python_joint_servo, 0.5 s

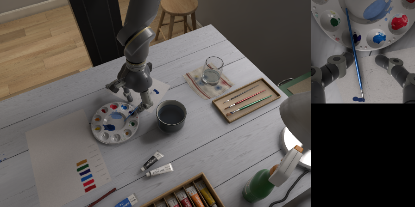R joints -32 57 -39 118 61 29 98, 520 -55 24, 5 -13 -99, -96 -29 -1, 35, tips 0 -28 176, 30 121 160, 0 31 178, -30 124 158. Torso joints 798. Camera 965 -186 692, -51 24 -83, 46 89 -2
arm.servo_j([-0.560, 0.992, -0.675, 2.066, 1.067, 0.515, 1.716])
arm.gripper.move(0.035)
arm.move_thumb(0.000, -0.028, 0.176)
arm.move_index(0.030, 0.121, 0.160)
arm.move_middle(0.000, 0.031, 0.178)
arm.move_ring(-0.030, 0.124, 0.158)
torso.move(0.798)

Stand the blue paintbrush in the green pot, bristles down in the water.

arm.servo_j([-0.557, 0.991, -0.670, 2.067, 1.076, 0.508, 1.711])
arm.gripper.move(0.019)
arm.move_thumb(0.000, -0.019, 0.176)
arm.move_index(0.030, 0.125, 0.156)
arm.move_middle(0.000, 0.022, 0.178)
arm.move_ring(-0.030, 0.125, 0.157)
